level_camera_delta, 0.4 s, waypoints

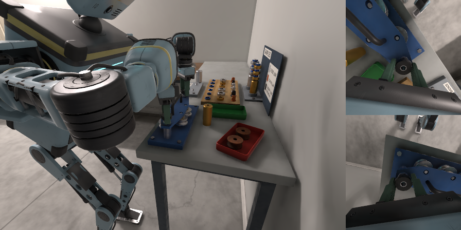R -32 273 531, 1 100 1, -17 -1 99, 38. L 48 272 789, 0 100 0, -34 0 94, 38. Base. Camera 374, -2 45 89, 100 4 0

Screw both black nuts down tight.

R500500499501609502489 L499499500501610500490 B500500500
